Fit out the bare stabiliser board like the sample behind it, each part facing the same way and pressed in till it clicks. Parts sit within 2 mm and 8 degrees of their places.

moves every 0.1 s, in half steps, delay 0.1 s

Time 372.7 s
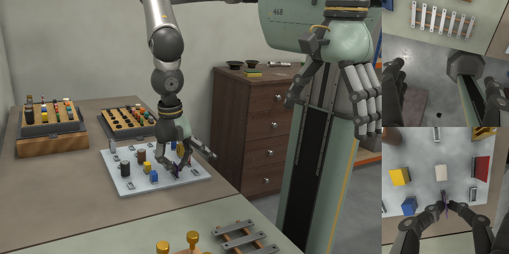C521 R495596430510599505589489544001t500491645i523602629m500510647r477602629e473487490 L556535373500600500445500584126t500576645i523426647m500426647r477426647e625445355

R501478504t500521487i500494505m500467479r500492507
R496462513t500521488i500494505r500493506
R489450526i500494505r500494505
R476450551i500494505r500494504
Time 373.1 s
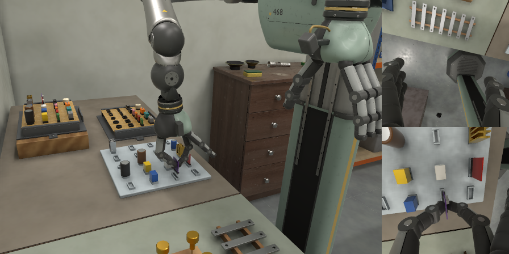C521 R494590431510599505589489544000t500493644i523596635m500508646r477595636e471483494 L556535373500600500445500584126t500576645i523426647m500426647r477426647e625445355

R465454573i500494504r500495504
R457464586
R452470593i500497502r500496503
R450478597i500496503r500497502e480474591
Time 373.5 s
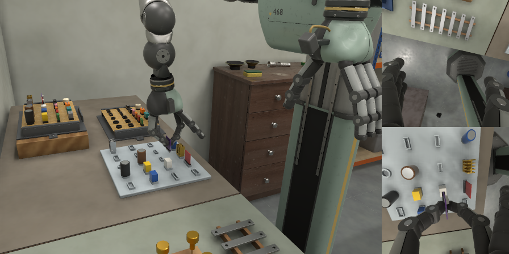C521 R486581447509599505589490544000t500493644i523589640m500508646r477590639e464477512 L556535373500600500445500584126t500576645i523426647m500426647r477426647e625445355

R452482595i500495503r500499501
R452486595i500498501
R450490599
R448492598i500499500
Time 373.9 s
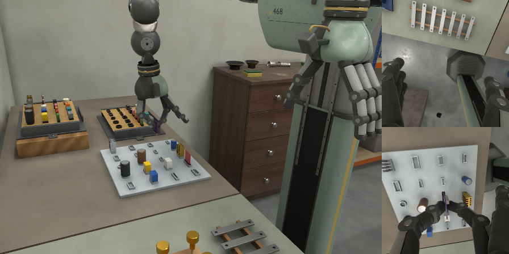C521 R474578467509599505589490544000t500493644i523585642m500508646r477588641e462473533 L556535373500600500445500584126t500576645i523426647m500426647r477426647e625445355

R452494595
R452496595i500497502
R450496595i500496502e515492583
R452498595500500500500e520494572
